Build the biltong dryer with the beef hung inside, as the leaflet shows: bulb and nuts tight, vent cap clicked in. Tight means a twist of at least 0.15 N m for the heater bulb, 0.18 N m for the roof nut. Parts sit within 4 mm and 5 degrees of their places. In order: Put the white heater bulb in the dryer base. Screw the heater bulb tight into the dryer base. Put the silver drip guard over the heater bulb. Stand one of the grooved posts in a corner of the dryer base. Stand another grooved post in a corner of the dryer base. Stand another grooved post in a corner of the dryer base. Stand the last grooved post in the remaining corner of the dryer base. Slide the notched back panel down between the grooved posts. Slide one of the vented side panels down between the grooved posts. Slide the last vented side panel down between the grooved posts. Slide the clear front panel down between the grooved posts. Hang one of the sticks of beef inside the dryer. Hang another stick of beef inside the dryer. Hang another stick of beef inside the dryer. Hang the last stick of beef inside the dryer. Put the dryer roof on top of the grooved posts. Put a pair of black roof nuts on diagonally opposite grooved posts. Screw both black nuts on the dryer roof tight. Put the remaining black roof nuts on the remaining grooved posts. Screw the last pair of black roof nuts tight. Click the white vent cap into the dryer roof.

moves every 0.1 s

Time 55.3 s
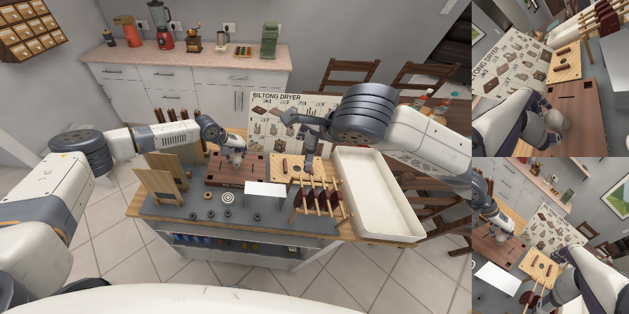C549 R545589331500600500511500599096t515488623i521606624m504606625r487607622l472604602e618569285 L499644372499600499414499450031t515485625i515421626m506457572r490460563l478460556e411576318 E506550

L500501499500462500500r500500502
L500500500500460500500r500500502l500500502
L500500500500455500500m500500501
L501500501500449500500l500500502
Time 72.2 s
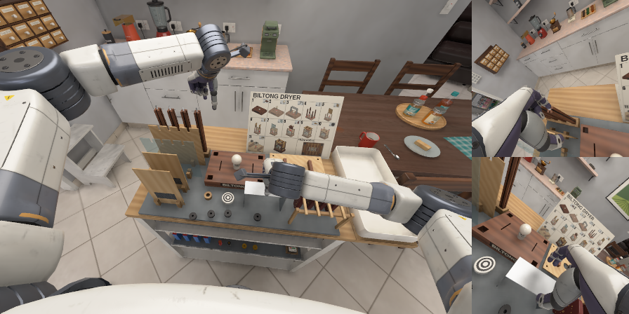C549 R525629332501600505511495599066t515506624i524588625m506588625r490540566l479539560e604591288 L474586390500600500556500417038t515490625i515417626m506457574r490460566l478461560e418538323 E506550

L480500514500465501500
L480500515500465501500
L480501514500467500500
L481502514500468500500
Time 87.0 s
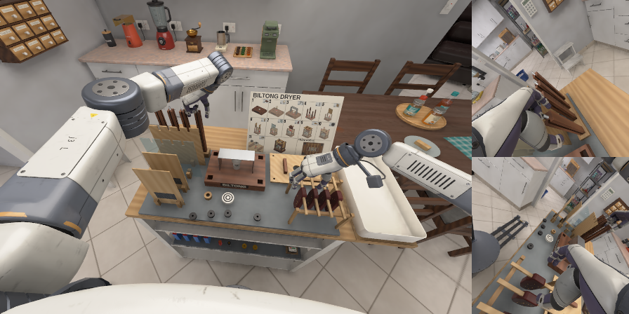C549 R558627327500600500401500511067t515506624i524588626m507588625r490540566l479539559e630575263 L460609400500600500599500488038t515490625i515417626m506457574r490460566l478461560e440553328 E506550

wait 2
Lt499496500i500504500
hold
Lt500496500i501504500
Lt500497500i500505500
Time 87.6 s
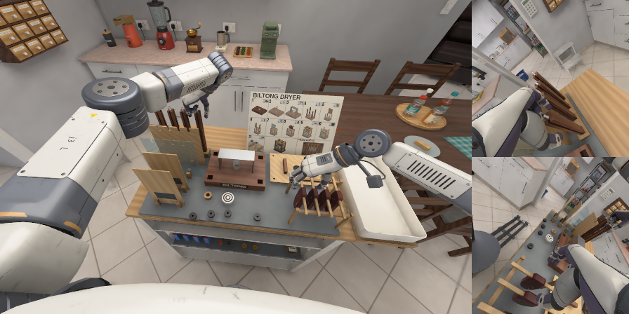C549 R558627327500600500401500511067t515506624i524588626m507588625r490540566l479539559e630575263 L460609400500600500599500488032t515486625i515421626m506457574r490460566l478461560e440553328 E506550

Lt500496500i500505500
Li500506500
Lt500496500i500506500
Lt500495500i500506500
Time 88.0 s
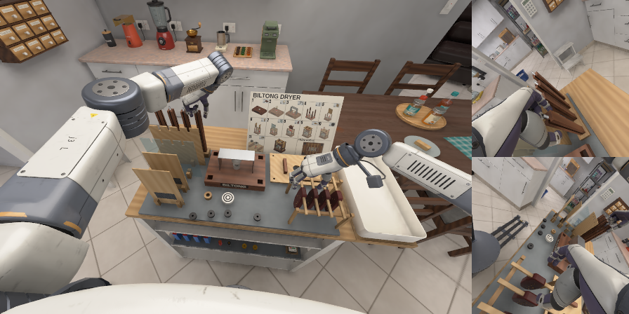C549 R558627327500600500401500511067t515506624i524588626m507588625r490540566l479539559e630575263 L460609400500600500599500488025t515482625i515427626m507457574r490460566l478461560e440553328 E506550

Lt500495500i500506500
Lt500495500i500506500
Lt500495500i500506500
Lt500495500i500507500
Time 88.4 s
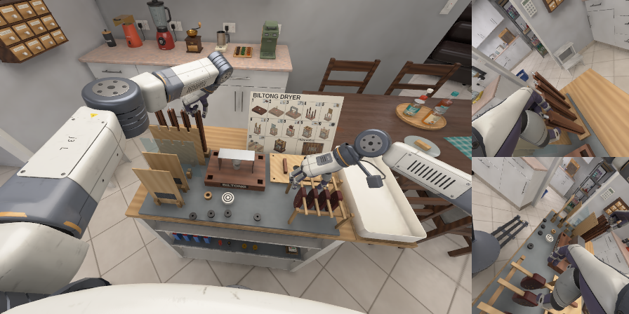C549 R558627327500600500401500511067t515506624i524588626m507588625r490540566l479539559e630575263 L460609400500600500599500488016t515476625i515435626m507457574r490460566l478461560e440553328 E506550

Lt500494500i501507500
Lt500494500i501507500
Lt500498499i500503499
Lt501488496i502513495m500500498r500500499l501500499
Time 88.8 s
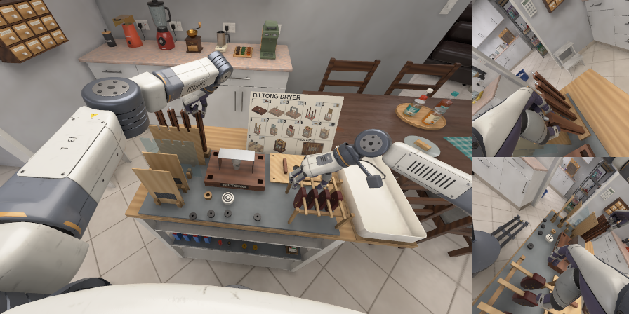C549 R558627327500600500401500511067t515506624i524588626m507588625r490540566l479539559e630575263 L460609400500600500599500488010t515473625i515439626m507457574r490460566l478461560e440553328 E506550

Lt502477492i504523490m500500497r500500497l501500497
Lt503469488i505529486m500500497
Lm500500497r500500497l501500497
Lm500500497r500500497l501499497
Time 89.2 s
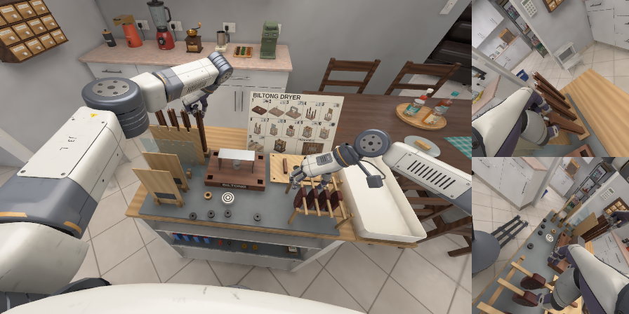C549 R558627327500600500401500511067t515506624i524588626m507588625r490540566l479539559e630575263 L460609400500600500599500488007t515471624i517441625m507457571r490460563l479461557e440553328 E506550

L501494499i504528486m500500497
L501484499t504471489i504529486m500500497r500500497l500500498
L500472500m500500497r500499497l500500498
L500464500
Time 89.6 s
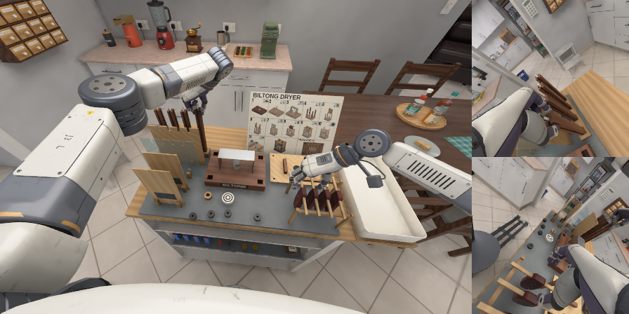C550 R558627327500600500401500511067t515506624i524588626m507588625r490540566l479539559e630575262 L460604400500600500599500488007t515471624i516441625m507456567r490460560l479460554e439550328 E506550

L505465499500504500500m500500497r500499497l500499498
L514473497500511500500
L525484496500519500500e496485499
L532493496500524500500m500499498r500499499l500499499
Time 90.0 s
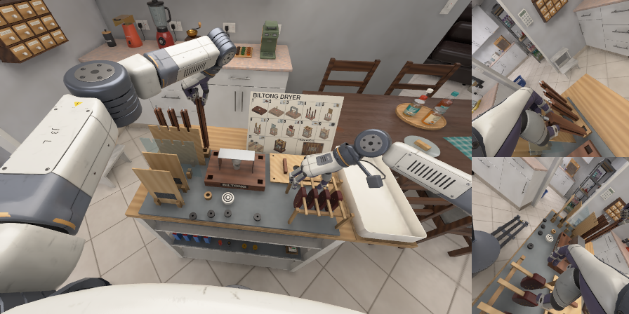C549 R558627327500600500401500511067t515506624i524588626m507588625r490540566l479539559e630575263 L465593399500600500597500476007t515471624i516441625m507456565r490459557l478459552e438544327 E506550

L538498496500528500500
L540500495500529500500
L542500495500531500500r499498499
L542500494500532500500
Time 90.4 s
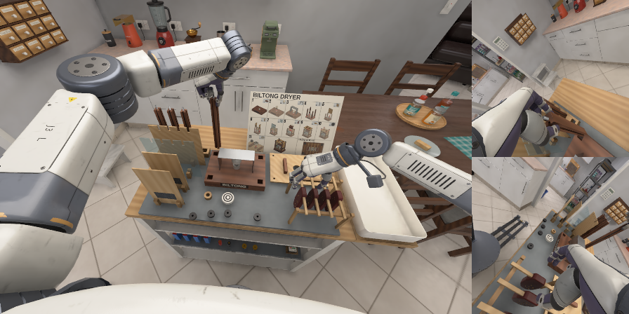C549 R558627327500600500401500511067t515506624i524588626m507588625r490540566l479539559e630575263 L478592398500600500584500445008t515471624i516441625m507455563r490458556l478459551e438542327 E506550

L541499495500531499500e501496500
L542499494500531499500e502496500
L542499495500531500500e502498499
L542500494500532500500e505501501
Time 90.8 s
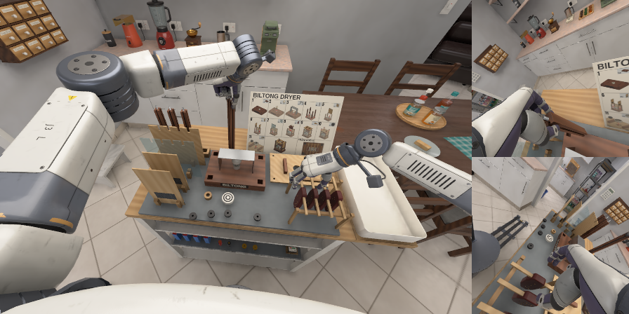C549 R558627327500600500401500511067t515506624i524588626m507588625r490540566l479539559e630575263 L496592395500600500549500413008t515471624i516441625m507455563r490457556l478458551e439541327 E506550

L542500495500532499500e505503501
L541500495500531499500e505501500
L542500495500531499500
L542500494500531500500
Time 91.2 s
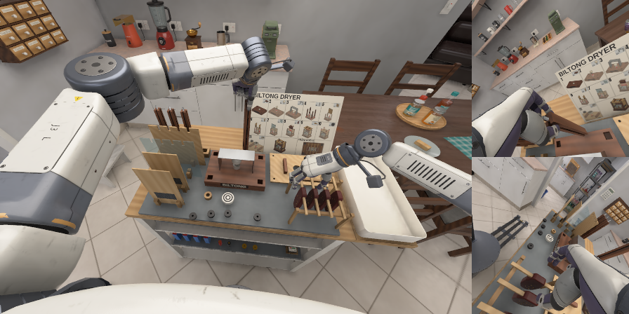C549 R558627327500600500401500511067t515506624i524588626m507588625r490540566l479539559e630575263 L512593393500600500509500400008t515471624i516441625m507455563r490457556l478458551e442542327 E506550

L539500492500531499500
L534500490501532499500
L525500485502531499500
L514501478503531499500e481505500
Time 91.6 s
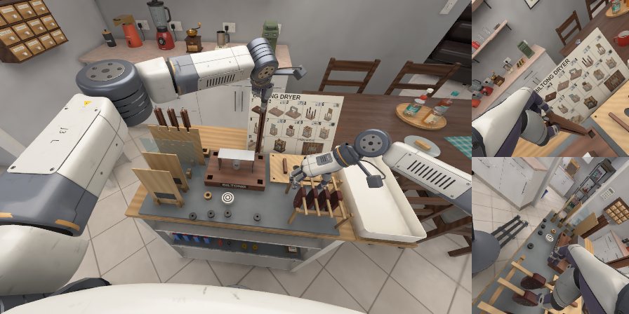C549 R558627327500600500401500511067t515506624i524588626m507588625r490540566l479539559e630575263 L526593389500600501467501405008t515471624i516441625m507455563r490457556l478458551e443545328 E506550

L503500471505531498500e468503499
L494500466505530498500
L489501464505528498500
L487501463505528498500
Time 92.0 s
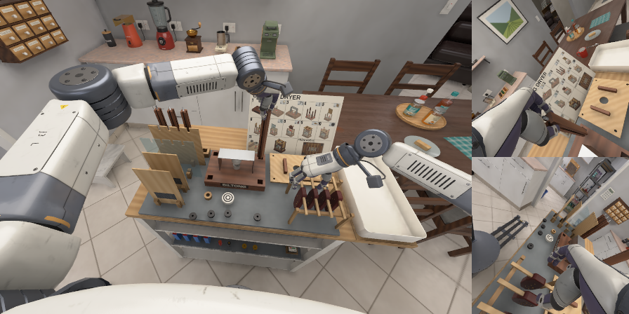C549 R558627327500600500401500511067t515506624i524588626m507588625r490540566l479539559e630575263 L526593377503600507433507426008t515471624i516441625m507455563r490457556l478458551e430547327 E506550

L486501463506528498500
L486501463505528498500
L486501464505528499500e468505490
Re501497500 L486502464505528499500
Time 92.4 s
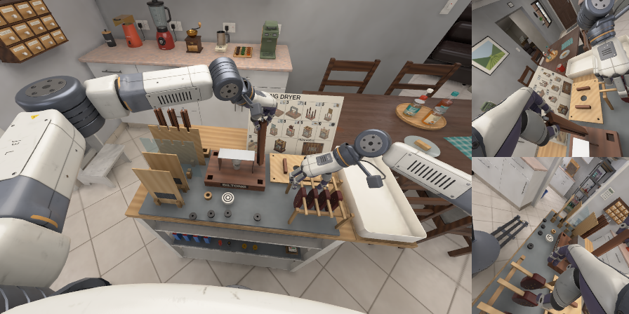C549 R558627327500600500401500511067t515506624i524588626m507588625r490540566l479539559e630575263 L521593364509599513411514457008t515471624i516441625m507455563r490457556l478458551e416550323 E506550

L487501463505528499500
L486502463505528498500
L487501466505526498500
L488501470504523499500
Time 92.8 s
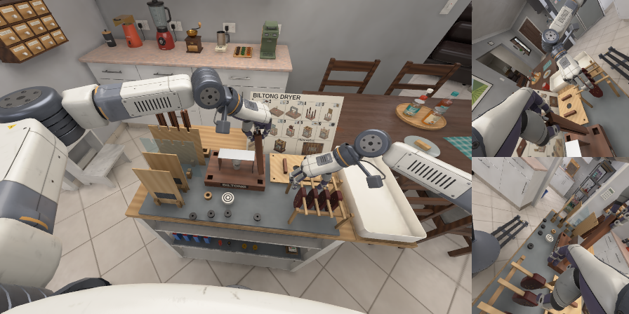C549 R558627327500600500401500511067t515506624i524588626m507588625r490540566l479539559e630575263 L516594350516597517402518493008t515471624i516441625m507455563r490457556l478458551e406554319 E506550

L491503477503518500500
L494509484501512500500
L497509491501507500500
L499506496500503500500
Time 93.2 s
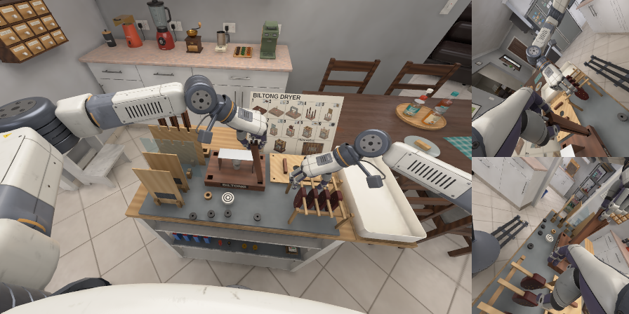C549 R558627327500600500401500511067t515506624i524588626m507588625r490540566l479539559e630575263 L513596343520597516402518512008t515471624i516441625m507455563r490457556l478458551e402557317 E506550

hold
hold
hold
L501504499501501500500
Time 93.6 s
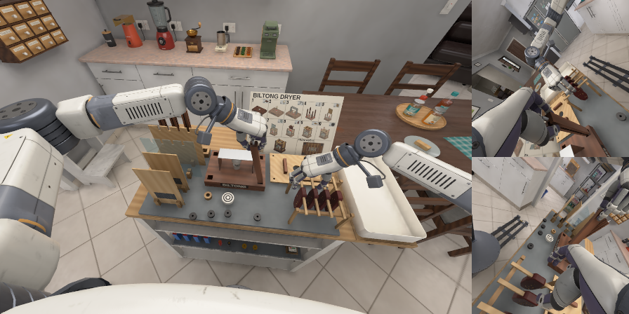C549 R558627327500600500401500511067t515506624i524588626m507588625r490540566l479539559e630575263 L513597343520597516402518513008t515471624i516441625m507455563r490457556l478458551e402558317 E506550

L502508499503502499500
L503511499
L501508500
L499505499
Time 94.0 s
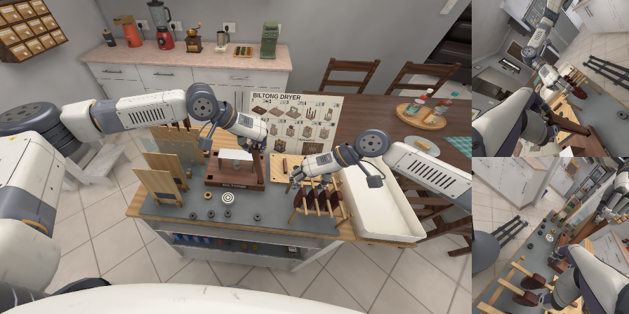C549 R558627327500600500401500511067t515506624i524588626m507588625r490540566l479539559e630575263 L514600342521596518403518515008t515471624i516441625m507455563r490457556l478458551e402560317 E506550

L496502497
L495501495
L495500496
L497501498500500501500
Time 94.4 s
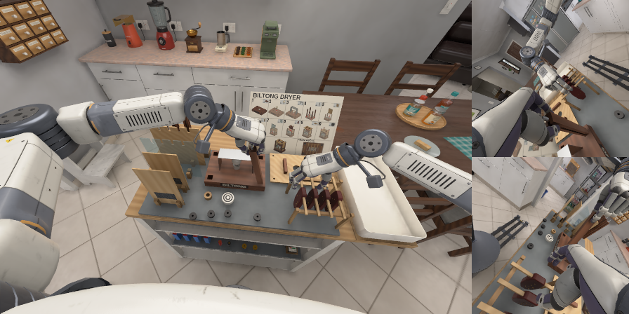C549 R558627327500600500401500511067t515506624i524588626m507588625r490540566l479539559e630575263 L513601341521596518403518515008t515471624i516441625m507455563r490457556l478458551e401560316 E506550

L501501501499500502500
L507502505497500504500
L512502509495500506500e521491512
L516501513494500508500e529490515
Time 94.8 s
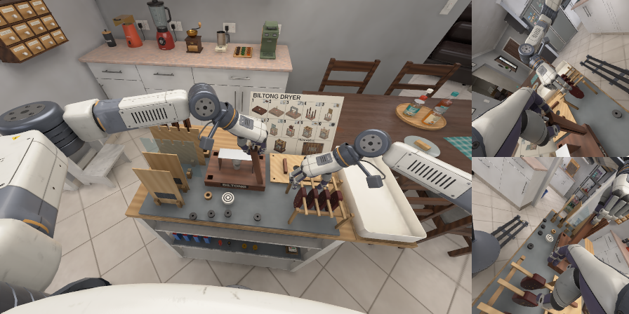C549 R558627327500600500401500511067t515506624i524588626m507588625r490540566l479539559e630575263 L515601343517597515402515514008t515471624i516441625m507455563r490457556l478458551e405559319 E506550

L517501515494500508500
L517502514494500507500
L513503511496500506500
L507502506498500504500
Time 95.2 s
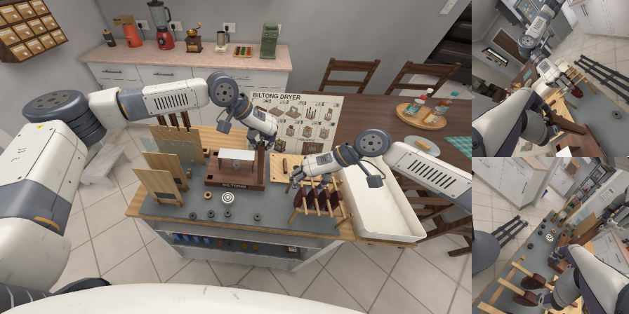C549 R558627327500600500401500511067t515506624i524588626m507588625r490540566l479539559e630574263 L520601347507599508401506514008t515471624i516441625m507455563r490457556l478458551e416556323 E506550

hold
hold
hold
L505506504498500502500
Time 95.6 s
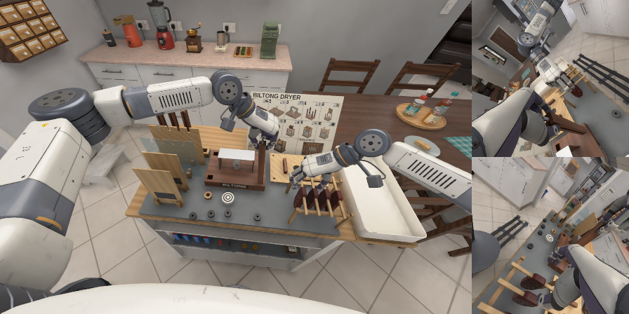C549 R558627328500600500401500511067t515506624i524588626m507588625r490540566l479539559e630574263 L521601348506600507401505513008t515471624i516441625m507455563r490457556l478458551e417556324 E506550

L511511508497500504500
L514515510496500505500
L512514510496500505500
L508510507
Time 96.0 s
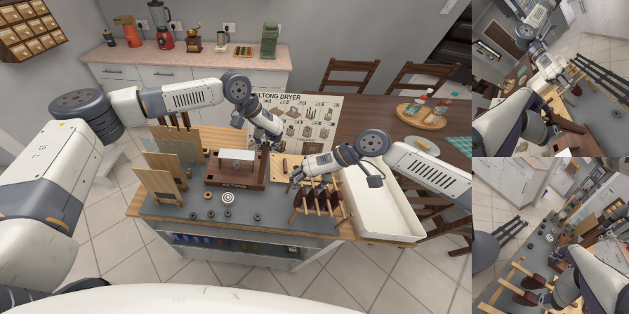C549 R558627327500600500401500511067t515506624i524588626m507588625r490540566l479539559e630574263 L524606351501600502401500513008t515471624i516441625m507455563r490457556l478458551e425557326 E506550

hold
hold
hold
hold
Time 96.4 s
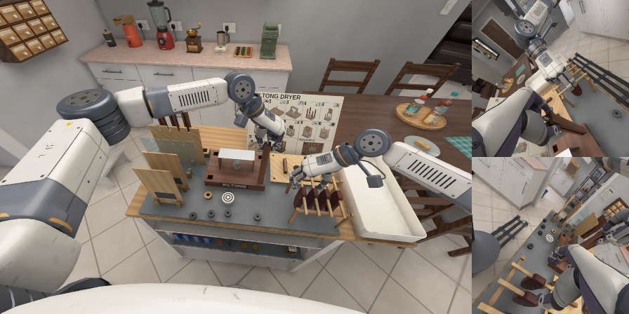C549 R558627328500600500401500511067t515506624i524588626m507588625r490540566l479539559e630575263 L526606351500600502401499513008t515471624i516441625m507455563r490457556l478458551e427557327 E506550

Lt502484496i502515495
Lt500501500i500501500
Lt500502500i500498500
Lt500504500i500496500
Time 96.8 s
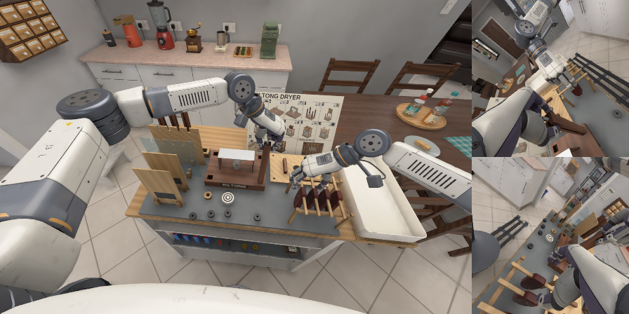C549 R558627328500600500401500511067t515506624i524588626m507588625r490540566l479539559e630574263 L525606351500600502401499513011t515474624i516440626m507455563r490457556l478458551e427557326 E506550

Lt500508499i499488499m500500502r500501502l500501501
Lt500509500i499487500m500503505r501504504l501503503
Lt500503500i500492500m500501507r500501505l501502505
Lt500499500i500498500m500500506r500501503
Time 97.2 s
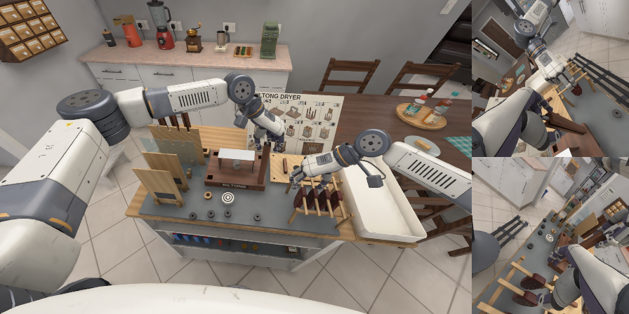C549 R558627327500600500401500511067t515506624i524588626m507588625r490540566l479539559e630574263 L525607351500600502401499513024t515482624i515427625m507457568r490459559l479461554e426558326 E506550

L500494500t500497500m499499506r500499504l500500502
L500484500r500499503l500500502
L500470501r500499503e501483501
Re500499500 L499457500m500500501r500500502l501500502e500475500
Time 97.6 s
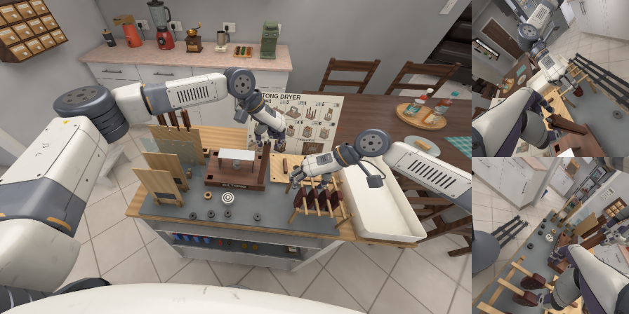C550 R558627327500600500401500511067t515506624i524588626m507588625r490540566l479539559e630574263 L525601351500600502401499513022t515479624i515428625m506457573r490458563l478461557e426555326 E506550

L493454505500496500500m500500501
L481465511500489500500r500501501l500500502
L468479520499481500500r500501501
L458491526499476500500l500500501
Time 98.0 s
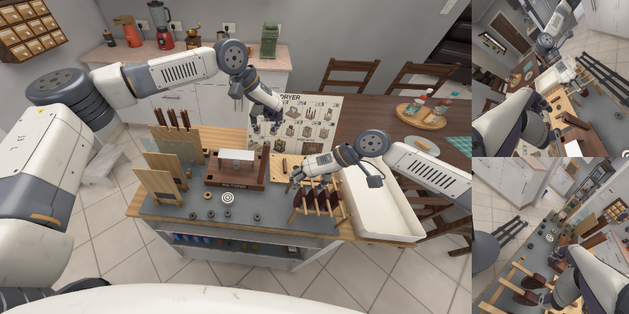C549 R558627328500600500401500511067t515506624i524588626m507588625r490540566l479539559e630574263 L519587355499600502400499501021t515479624i515428625m506457574r490459565l478461559e421547325 E506550

L452498530499473500500r500501501e463492487
L450501532500472500500e463491485
L450500531500472500500e467492485
L451499531500471500500e469493484
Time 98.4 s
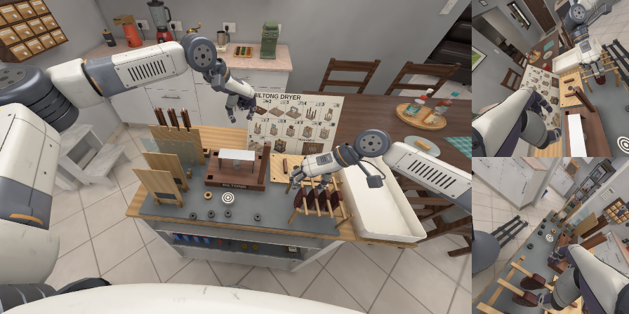C549 R558627327500600500401500511067t515506624i524588626m507588625r490540566l479539559e630574263 L501587367499600501407500464021t515479624i515428625m506457574r490460566l479461559e407544319 E506550

L451500531500471500500e473495485
L450501532500471500500e477494486
L450501532500472500500
L450500532500471500500
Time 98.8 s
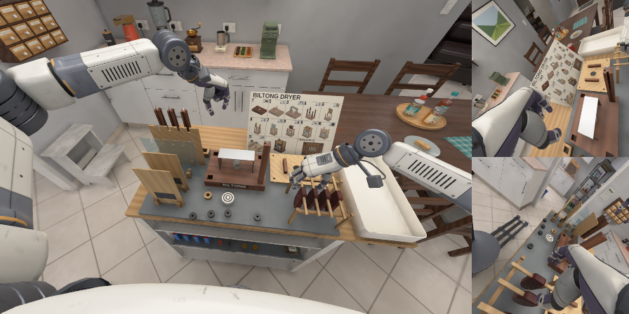C549 R558627327500600500401500511067t515506624i524588626m507588625r490540566l479539559e630574263 L481587379500600500427500432021t515479624i515428625m506457574r490460566l479461559e398542314 E506550

L450499531500471500500
L449500532500471501500
L451500531500472501500e493495494
L452500531500472500500e496494496
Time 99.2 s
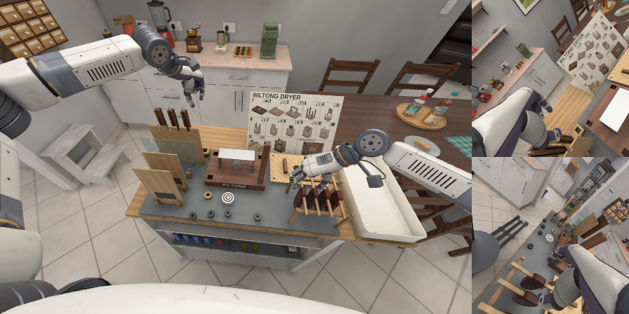C549 R558627327500600500401500511067t515506624i524588626m507588625r490540566l479539559e630574263 L462587392500600499458499409021t515479624i515428625m506457574r490460566l479461559e393541311 E506550

L456504528501474500500
L462511524500478500500
L474517516500485501500
L487520508500492501500
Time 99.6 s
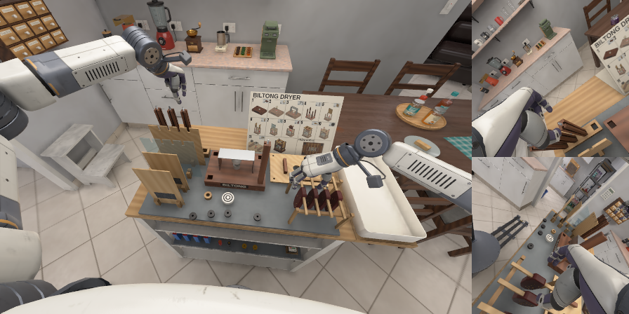C549 R558627327500600500401500511067t515506624i524588626m507588625r490540566l479539559e630574263 L447590401500600499487499401021t515479624i515428625m506457574r490460566l479461559e393542311 E506550

L497516503
L500509500
hold
hold
